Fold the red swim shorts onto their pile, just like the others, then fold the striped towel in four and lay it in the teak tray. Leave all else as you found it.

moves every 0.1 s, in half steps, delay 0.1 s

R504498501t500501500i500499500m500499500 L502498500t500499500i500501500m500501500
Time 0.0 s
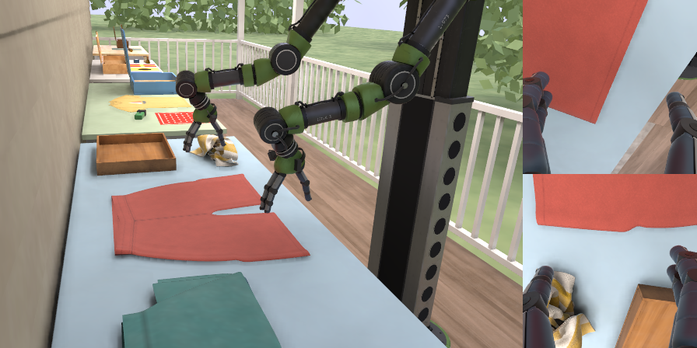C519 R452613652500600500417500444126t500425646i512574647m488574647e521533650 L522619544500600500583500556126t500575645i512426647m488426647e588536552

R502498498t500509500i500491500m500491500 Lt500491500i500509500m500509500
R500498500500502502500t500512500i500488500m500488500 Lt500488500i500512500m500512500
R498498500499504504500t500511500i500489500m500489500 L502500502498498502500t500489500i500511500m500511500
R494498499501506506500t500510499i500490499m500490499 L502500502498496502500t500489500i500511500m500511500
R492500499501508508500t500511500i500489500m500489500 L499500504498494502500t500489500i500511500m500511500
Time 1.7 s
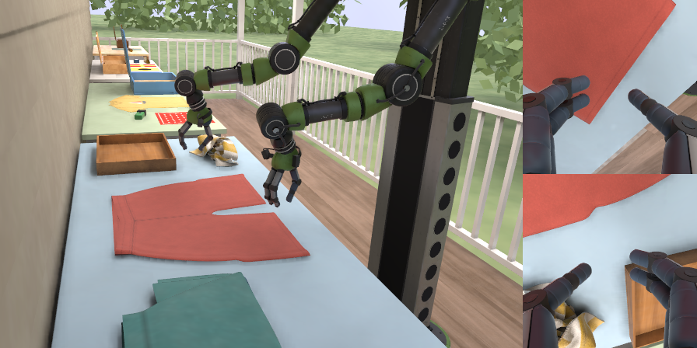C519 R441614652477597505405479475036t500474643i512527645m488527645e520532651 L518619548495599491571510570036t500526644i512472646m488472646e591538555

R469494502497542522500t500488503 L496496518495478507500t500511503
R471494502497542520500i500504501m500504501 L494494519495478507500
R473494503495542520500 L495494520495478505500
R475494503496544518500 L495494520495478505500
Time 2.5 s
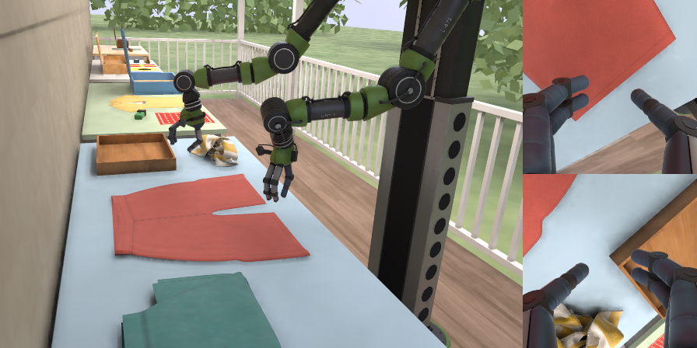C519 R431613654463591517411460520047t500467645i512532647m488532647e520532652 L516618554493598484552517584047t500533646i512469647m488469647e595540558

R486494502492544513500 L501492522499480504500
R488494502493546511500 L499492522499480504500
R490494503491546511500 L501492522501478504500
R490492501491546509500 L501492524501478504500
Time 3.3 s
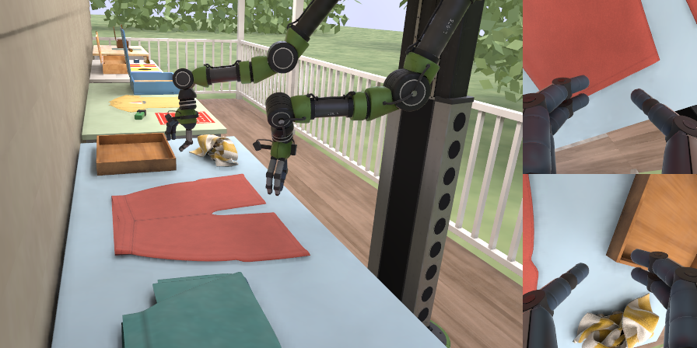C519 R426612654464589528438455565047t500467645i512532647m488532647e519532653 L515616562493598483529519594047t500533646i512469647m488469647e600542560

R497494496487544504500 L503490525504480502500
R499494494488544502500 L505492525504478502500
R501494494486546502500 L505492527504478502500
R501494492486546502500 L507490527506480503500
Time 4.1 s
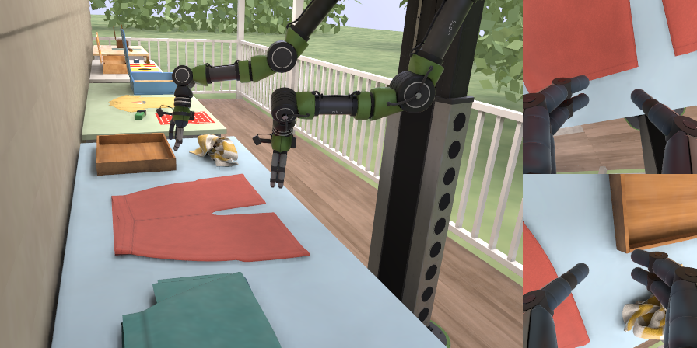C519 R425611653476593529476465591047t500467645i512532647m488532647e518531654 L516613570495599485508515599047t500533646i512469647m488469647e603543562

R502494486482542498500 L506488529508480501500
R502492484482542498500 L506488529508480499500
R502492484480542497500 L508488529508480499500
R502492482480542495500 L509488527508482499500
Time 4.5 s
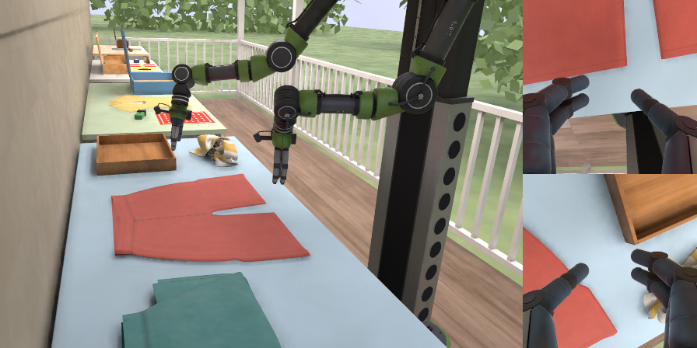C519 R425610651484596525498475597047t500467645i512532647m488532647e518531654 L516612575496599489497511599047t500533646i512469647m488469647e605544563

R502492482480540495500 L511488528508482499500
R503492480480536495500 L509488527508484499500
R502490482482534496500 L509488525508484499500
R500490482482532496500 L507490523506486499500
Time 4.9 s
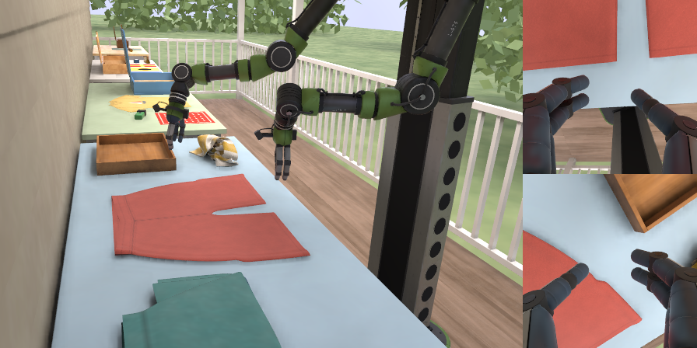C519 R425609647491598516521486597047t500467645i512532647m488532647e518531655 L518610580498600493486507599047t500533646i512469647m488469647e608544563

R500490482484530496500 L507490521506486499500
R500492484484526496500 L505490521506488501500
R502492484486522496500 L508492519506488499500
R502492486488520496500 L508494515506490499500
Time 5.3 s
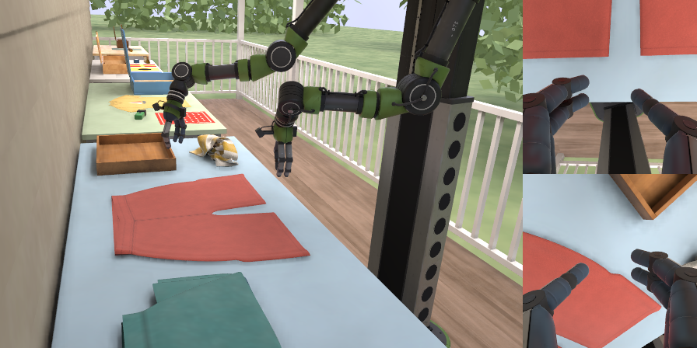C519 R425608645496599509535493593047t500467645i512532647m488532647e518531655 L518608583499600496480504598047t500533646i512469647m488469647e609545563

R502492488488518496500 L506494513504492499500
R501492490490516497500 L505494511504494501500
R501494492492512497500 L505494511504494501500
R503494494494510497500 L505494509
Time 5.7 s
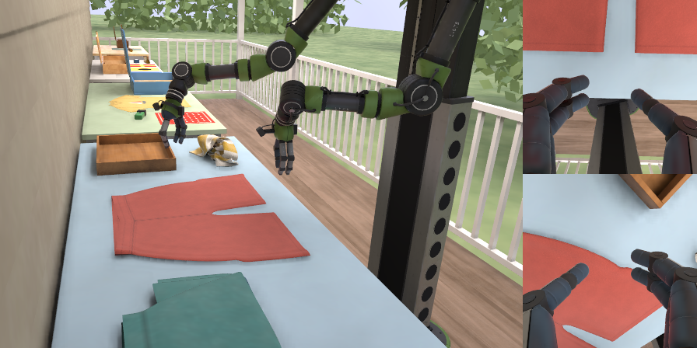C519 R425608643498600503544498590047t500467645i512532647m488532647e518531655 L519608585500600498475501597047t500533646i512469647m488469647e610545564

R503496494
R502496496496504499500
R502496496498502500500
R502496498
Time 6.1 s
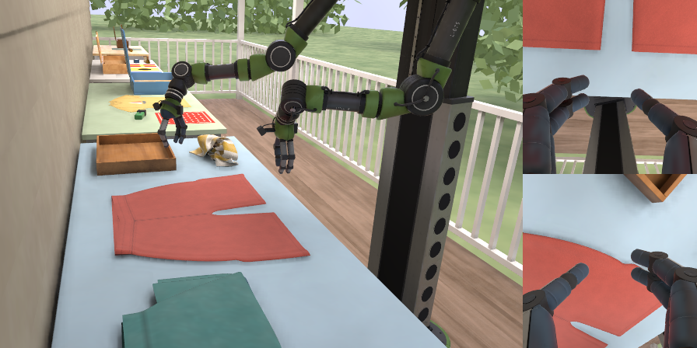C519 R424607642500600501548500588047t500467645i512532647m488532647e518531655 L519607587500600500473500596047t500533646i512469647m488469647e610545564

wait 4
R504496501 L504498501
R506494499 L506498501
hold
hold
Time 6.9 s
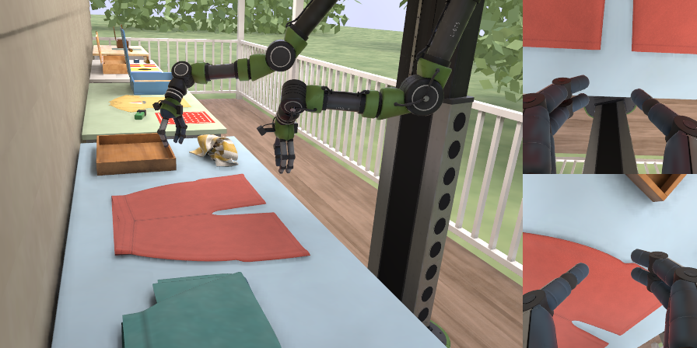C519 R424607642500600500549500587047t500467645i512532647m488532647e518531655 L519607587500600500473500596047t500533646i512469647m488469647e610545564

hold
hold
L502498498 B500500501
B503499507
B508498519
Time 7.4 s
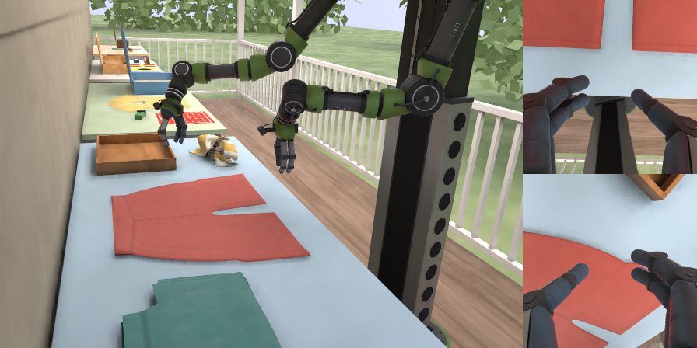C519 R425607641500600500549500587047t500467645i512532647m488532647e518531655 L519607587500600500473500596047t500533646i512469647m488469647e611545564

B515497534
B521496548
B526496560
B529495568
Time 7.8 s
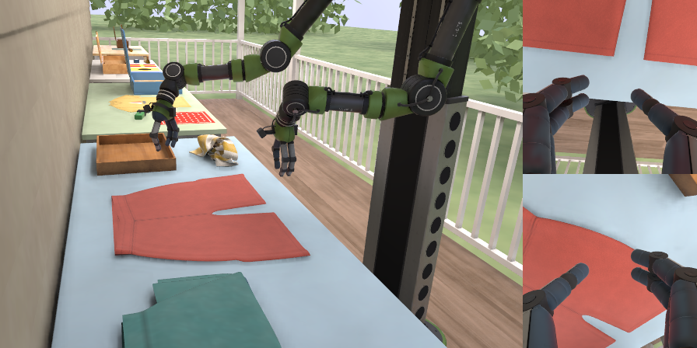C519 R419606623500600500541500591047t500467645i512532647m488532647e510531644 L518607576500600499465500594047t500533646i512469647m488469647e610545561

B531495574
B533495577
B533495577
R505496502 B531495574
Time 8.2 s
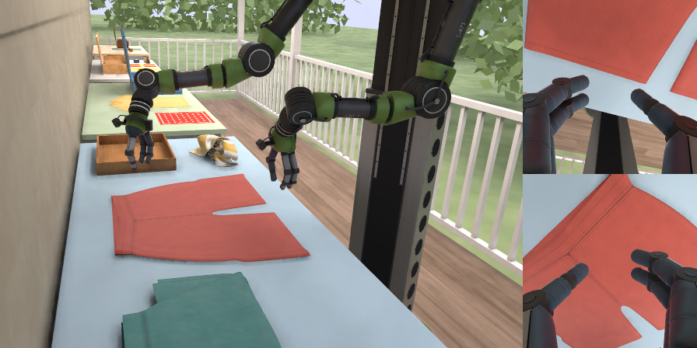C519 R410607575500600500521500598047t500467645i512532647m488532647e496531615 L517607550500600500446500584047t500533646i512469647m488469647e611545555

B528496568
B525496560
B521496548
B515497535
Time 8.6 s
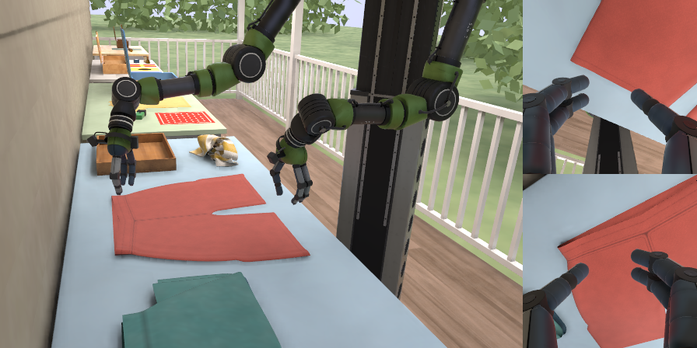C519 R413607529500600500501500600047t500467645i512532647m488532647e488531586 L522607526500600500431500572047t500533646i512469647m488469647e614545549

B509498521
hold
hold
hold
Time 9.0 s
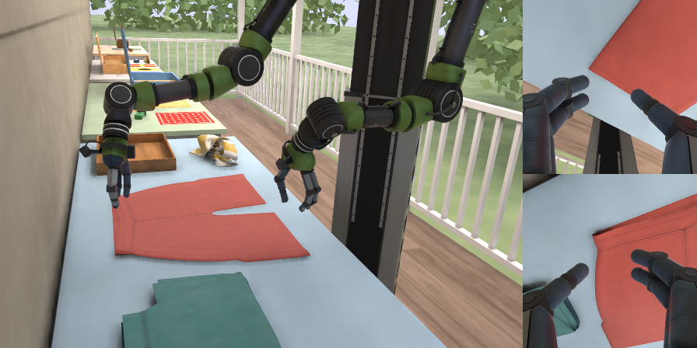C519 R415607513500600500494500600047t500467645i512532647m488532647e487531575 L525607517500600500426500567047t500533646i512469647m488469647e614545547

hold
hold
hold
hold
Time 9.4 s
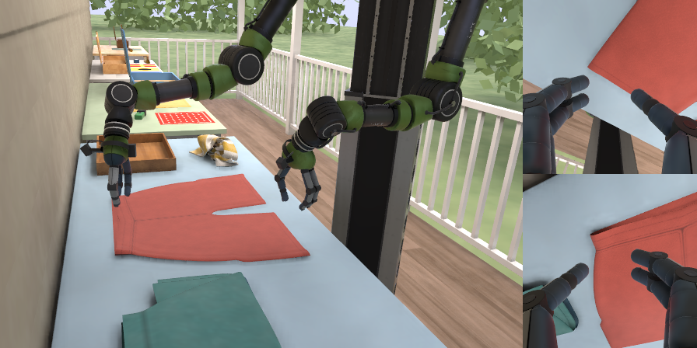C519 R416607514500600500494500600047t500467645i512532647m488532647e487531575 L525607518500600500426500567047t500533646i512469647m488469647e614545547

hold
hold
L503498503
R504504501e497504497 L502506501e497506497
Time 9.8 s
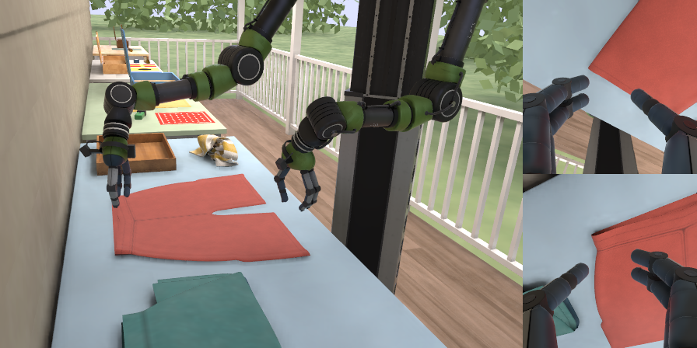C519 R415607513500600500494500600047t500467645i512532647m488532647e487531575 L525607517500600500426500567047t500533646i512469647m488469647e614545547

R503518500e497518497 L503520500e497520497
R503538500e495534496 L503538500e497538497
R503554500e495546496 L503556500e497550497
R502566501e494550495 L502566501e497554497
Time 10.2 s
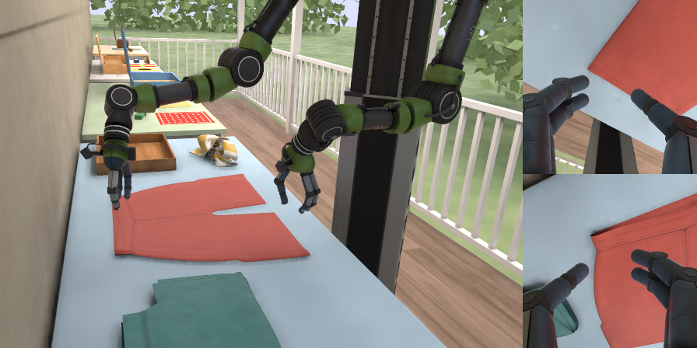C519 R415609513500600500494500600047t500467645i512532647m488532647e487533575 L525610518500600500426500567047t500533646i512469647m488469647e614547547

R502562501e495552496 L502562501e497556497
R502558501e495554496 L502560501e497556497
R502554501e497556497 L502556501e498558499
R503552503e498558499 L504556501e498558499
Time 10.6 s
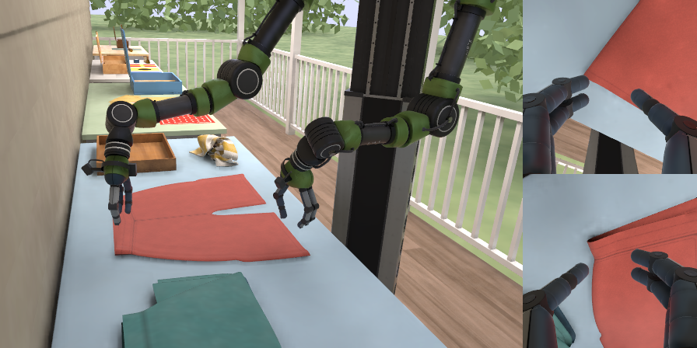C519 R415621513500600500494500600047t500467645i512532647m488532647e486544574 L525621517500600500426500567047t500533646i512469647m488469647e614559547

R504544501e500558500 L504546501e498558499
R504530501e500546500 L504530501e498546499
hold
L502504501
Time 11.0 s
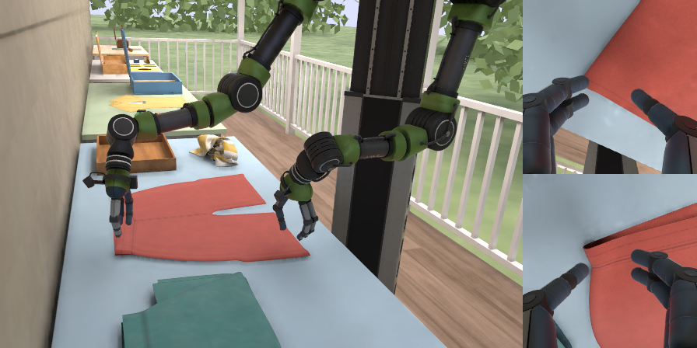C519 R415628513500600500494500600047t500467645i512532647m488532647e487552575 L525628517500600500426500567047t500533646i512469647m488469647e614566547

hold
hold
R503502503 L502504501
R503508503 L502510501
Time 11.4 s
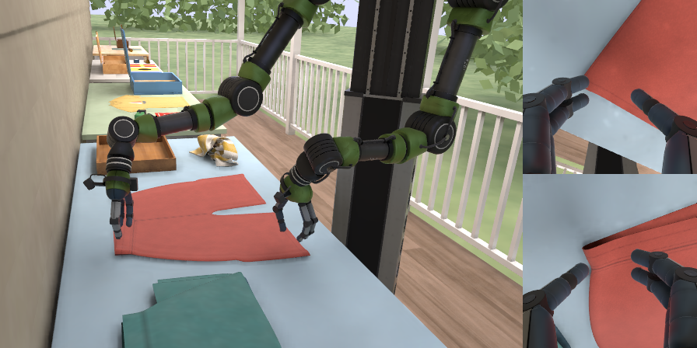C519 R416628514500600500494500600047t500467645i512532647m488532647e487552575 L525628518500600500426500567047t500533646i512469647m488469647e614567547

R503516505 L502518504
R505524507 L502524504500498500500
R505528507 L502528504
R506530508 L502532504
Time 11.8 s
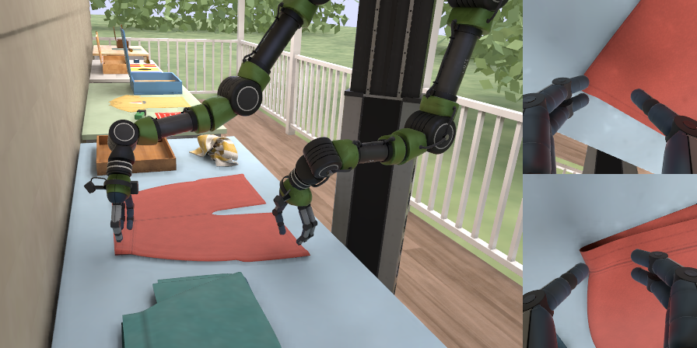C519 R416631514500600500494500600047t500467645i512532647m488532647e487552575 L525631518500600500426500567047t500533646i512469647m488469647e614567547

R506530508 L501532506
R506530508 L501532506
R505524507 L502526504
R503518505 L502520504500498500500
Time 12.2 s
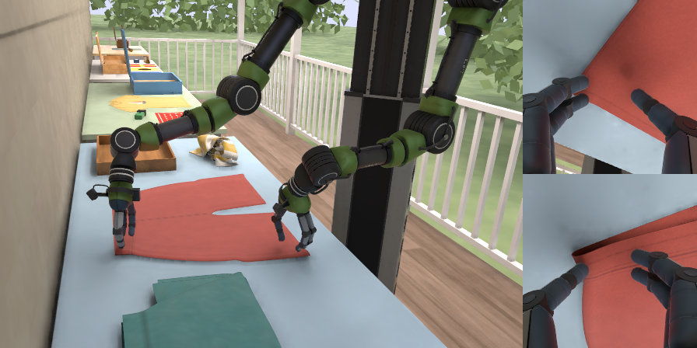C519 R416636515500600500494500600047t500467645i512532647m488532647e486552575 L524636519500600500425500567047t500533646i512469647m488469647e613566547

R503510503500498500500
hold
hold
hold
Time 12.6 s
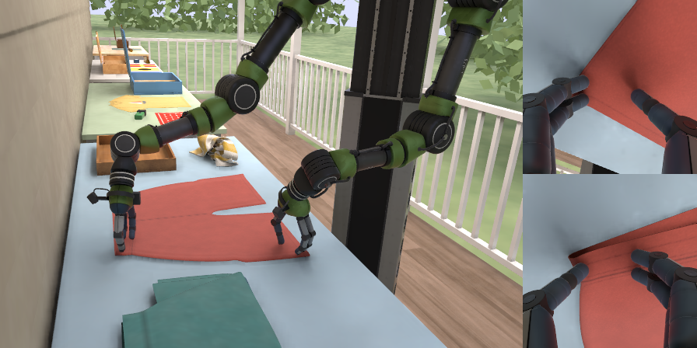C519 R416638515500600500494500600047t500467645i512532647m488532647e485551574 L524638519500600500425500566047t500533646i512469647m488469647e613566547

hold
L503502500
R503502503 L503504500
L503506500
R502504501 L502506501
R502504501 L502508501
